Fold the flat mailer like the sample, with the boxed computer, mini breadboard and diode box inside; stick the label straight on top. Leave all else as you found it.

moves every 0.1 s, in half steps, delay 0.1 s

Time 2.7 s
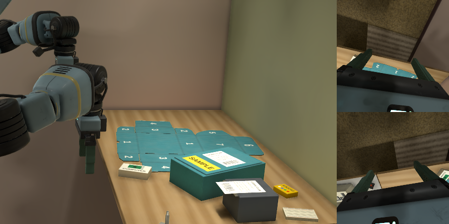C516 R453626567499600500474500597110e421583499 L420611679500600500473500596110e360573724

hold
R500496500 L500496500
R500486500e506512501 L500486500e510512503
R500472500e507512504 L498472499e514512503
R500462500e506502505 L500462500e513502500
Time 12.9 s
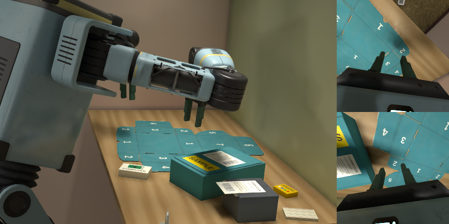C516 R525627672493599508437490577044e539578591 L469627740506599492437510577044e393568771

E458528
E434545
E427550
E443539
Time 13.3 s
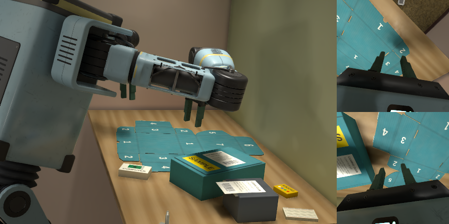C516 R525627672493599508437490577044e540578591 L469627740506599492437510577044e393568771

hold
hold
hold
hold
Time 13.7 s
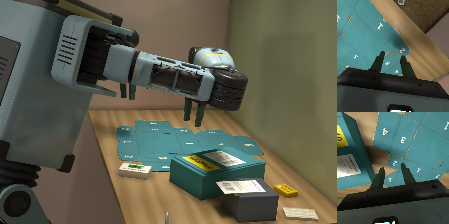C516 R525627672493599508437490577044e540578591 L469627740506599492437510577044e393568771

hold
hold
R484506500500504500500 L500506507500504500500
R466512498500510500500 L501514517500510500500
R440520499500516500500 L501524529500516500500
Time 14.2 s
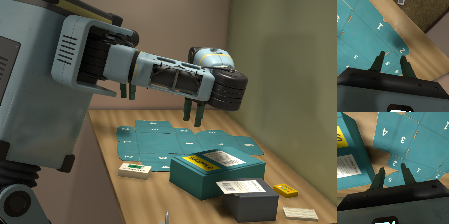C516 R524627672494599508438490578044e539578591 L469627740506599492438510578044e393568771

R419526498500522500500 L502532539500522500500
R408532498500526500500 L502538546500526500500
R405532498500526500500 L501538548500528500500
R403532497502526501500 L502540546501528498500
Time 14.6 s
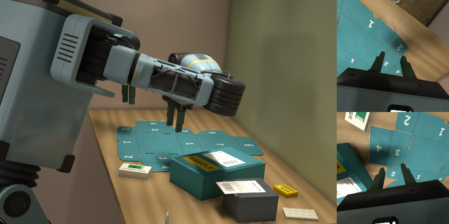C516 R505633671496599509453490588044e538585597 L469635750504599491453510588044e392572771

R403534497502528501500e487534541 L503542542501526498500
R406534497499528502500 L502546532500526500500
R413538496499526502500 L501550522500526500500
R437556497500526500500 L502552513500526500500
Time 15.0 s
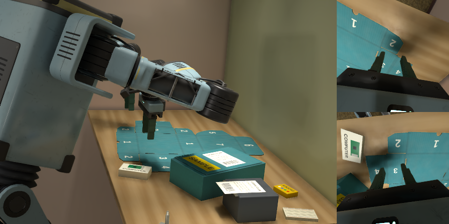C516 R487640670497599510469490595044e535591604 L469643757503599490469510595044e392575771

R462570498502526501500 L500552504500526500500e510516495
R484564500502520501500 L500542500501520498500
R496548500500514500500 L500528500501512498500
R500526500 L500514500
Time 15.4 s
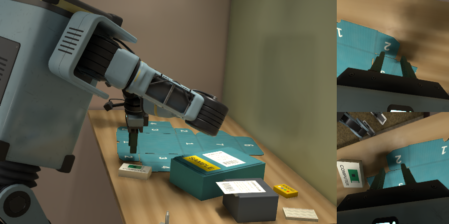C516 R478654670499599510487489599044e529603607 L469654759501599490488510599044e395580769

hold
L500500500500500500500
hold
R500502500 L500502500
R501516498 L499516502
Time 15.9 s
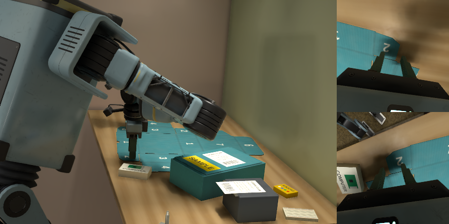C516 R478656670499599510489490599044e529603607 L469655759501599490489510599044e395580769

R501530498 L498530503
R501532498 L499532502
R500524500 L500522500
L500512500
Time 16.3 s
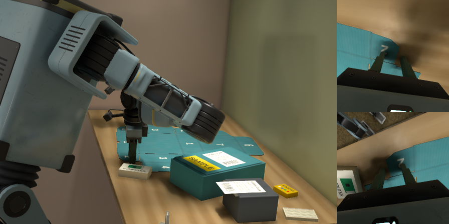C516 R478660670499599510489490599044e528605606 L469660759501599490489510599044e395582769

R500518500
hold
hold
R499510509e500500504 L499506490
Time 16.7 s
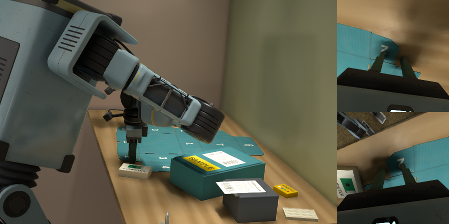C516 R478660670499600509489491599044e528605606 L469660759501600491489510599044e396582769

R496504518e499498513 L500502481
R495502523 L500500477
R498500522 L499500478
R507500511504492500500 L488500481498492499500
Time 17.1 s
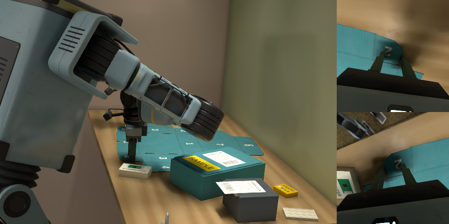C516 R477660672499600508489492599045e528605609 L469660756501600490489510599044e396583769

R520500503504484500500 L476500478498484499500
R537500497504474500500 L464500467497474501500
R550500495505466499500 L457500455497466501500
R556500497505462499500 L456500450496464500500e459496506
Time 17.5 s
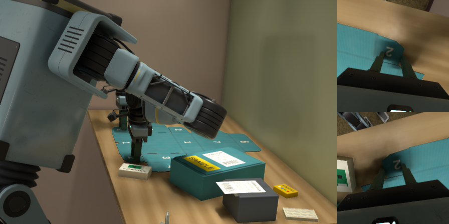C516 R482660671497600508475491597045e529603606 L463660752502600492475509596045e391583770

R553500502503462499500 L459500447496466500500
R538500507503468499500 L475500457496478500500
R519500511504474500500 L486502468497494498500
R509500512505476499500 L493500473
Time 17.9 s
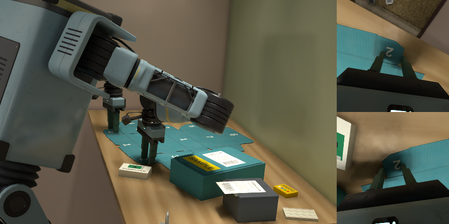C516 R491660670495600507451492587045e533596600 L455660744504600493456508589045e383582770

R508500514507480497500 L496500472498504496500
R503496514514488488500 L501496475503502483500
R500492516524498480500e501500498 L506492478506498471500
R494486517523512488500 L510486483498486476500
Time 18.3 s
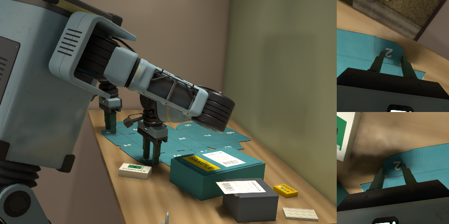C516 R494660670502599510444493583046e534596600 L453660743511599497456507590046e380582771

R493480519521524504500 L513482482486476484500
R493474519528518515500 L515476483472482485500
R491468518536504522500 L511472481462494482500
R489462519539494524500 L512466477460504478500
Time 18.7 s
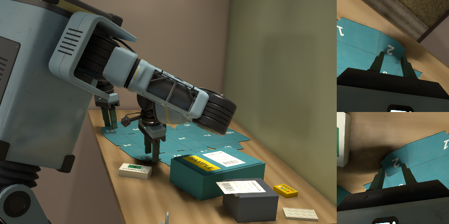C516 R494655671501596527456476587046e534596591 L454655743524596488446524581046e370581771

R485460524537488525500 L513462471460510481500
R476458535528484531500 L522460460460516492500e503492502
R475456541515484533500 L526458462466516503500
R474462550506490520500 L530464455479510504500
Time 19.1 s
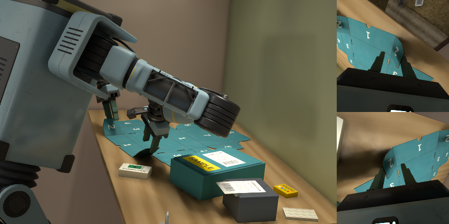C516 R490646677479588543456452576044e535593584 L458646736527588461455547576044e370580771

R472478551502496508500e505500554 L527478451492504502500
R468492553e499508563 L528492447
R467506555e493516566 L530506446
R469524551 L532522447
